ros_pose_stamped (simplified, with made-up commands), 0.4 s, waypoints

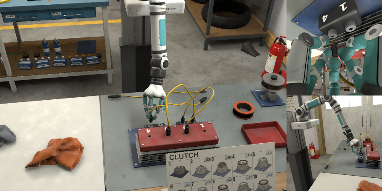R 712 -55 125, 53 -22 -82, 85 13 51, 28, tips 0 -31 147, 26 -8 108, 11 10 151, 12 -17 93, -12 -4 151. Base. Camera 1893 -260 1164, -79 11 -61, 14 99 0
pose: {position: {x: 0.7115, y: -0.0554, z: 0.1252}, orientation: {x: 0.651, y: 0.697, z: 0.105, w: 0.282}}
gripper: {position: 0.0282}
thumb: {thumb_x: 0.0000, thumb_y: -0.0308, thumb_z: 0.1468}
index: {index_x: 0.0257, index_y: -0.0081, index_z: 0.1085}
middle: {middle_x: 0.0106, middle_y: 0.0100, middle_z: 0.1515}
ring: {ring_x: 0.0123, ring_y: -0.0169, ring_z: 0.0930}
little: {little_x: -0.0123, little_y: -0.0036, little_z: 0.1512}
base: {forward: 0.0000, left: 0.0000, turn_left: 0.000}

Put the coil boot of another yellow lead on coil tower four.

pose: {position: {x: 0.7141, y: -0.0568, z: 0.1180}, orientation: {x: 0.683, y: 0.674, z: 0.112, w: 0.261}}
gripper: {position: 0.0131}
thumb: {thumb_x: 0.0000, thumb_y: -0.0315, thumb_z: 0.1474}
index: {index_x: 0.0257, index_y: -0.0082, index_z: 0.1084}
middle: {middle_x: -0.0014, middle_y: 0.0017, middle_z: 0.1449}
ring: {ring_x: 0.0122, ring_y: -0.0168, ring_z: 0.0930}
little: {little_x: 0.0000, little_y: 0.0019, little_z: 0.1448}
base: {forward: -0.0005, left: 0.0002, turn_left: 0.001}
